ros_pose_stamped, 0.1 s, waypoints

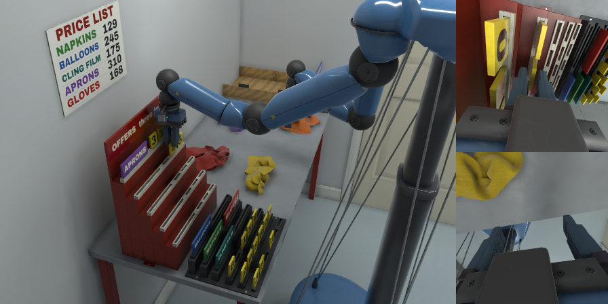R 371 -342 212, 0 0 -100, 0 -100 0, 94. L 682 141 311, 0 0 -100, -100 0 0, 18. Base. Camera 66 1286 1097, 28 -79 -54, -94 -34 1
right_pose: {position: {x: 0.3711, y: -0.3420, z: 0.2120}, orientation: {x: -1.000, y: 0.000, z: 0.000, w: 0.000}}
right_gripper: {position: 0.0940}
left_pose: {position: {x: 0.6817, y: 0.1413, z: 0.3108}, orientation: {x: -0.708, y: 0.706, z: -0.001, w: 0.002}}
left_gripper: {position: 0.0179}
base: {forward: 0.0000, left: 0.0000, turn_left: 0.000}

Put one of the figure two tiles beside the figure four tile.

right_pose: {position: {x: 0.3710, y: -0.3419, z: 0.2119}, orientation: {x: -1.000, y: 0.000, z: -0.001, w: 0.000}}
left_pose: {position: {x: 0.6679, y: 0.1491, z: 0.3717}, orientation: {x: -0.704, y: 0.703, z: -0.067, w: 0.067}}
base: {forward: 0.0001, left: -0.0004, turn_left: 0.001}
